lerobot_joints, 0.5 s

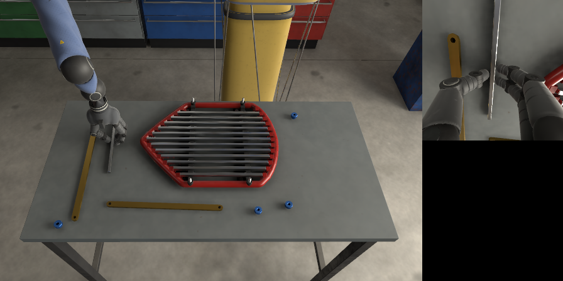R joints 75 77 -112 105 -56 -12 20, 529 -604 872, 0 0 -100, -9 100 0, 14, tips 0 -19 177, 15 18 178, -15 17 178. Torso joints 929. Base. Camera 1266 -232 1881, -59 1 -81, -1 100 1
{"j1.pos": 74.8, "j2.pos": 76.7, "j3.pos": -111.5, "j4.pos": 104.6, "j5.pos": -55.5, "j6.pos": -12.5, "j7.pos": 19.8, "grip.pos": 9, "thumb_x.pos": 0.0, "thumb_y.pos": -18.7, "thumb_z.pos": 176.6, "index_x.pos": 15.2, "index_y.pos": 17.6, "index_z.pos": 178.0, "middle_x.pos": -15.2, "middle_y.pos": 17.2, "middle_z.pos": 177.9, "t1.pos": 928.6, "forward.pos": 0.0, "left.pos": 0.0, "turn_left.pos": 0.0}

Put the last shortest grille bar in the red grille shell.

{"j1.pos": 74.8, "j2.pos": 76.7, "j3.pos": -111.5, "j4.pos": 104.6, "j5.pos": -55.5, "j6.pos": -12.5, "j7.pos": 19.8, "grip.pos": 0, "thumb_x.pos": 0.0, "thumb_y.pos": 5.1, "thumb_z.pos": 166.6, "index_x.pos": 15.2, "index_y.pos": -1.7, "index_z.pos": 171.5, "middle_x.pos": -15.2, "middle_y.pos": -1.8, "middle_z.pos": 171.5, "t1.pos": 928.6, "forward.pos": 0.0, "left.pos": 0.0, "turn_left.pos": 0.0}
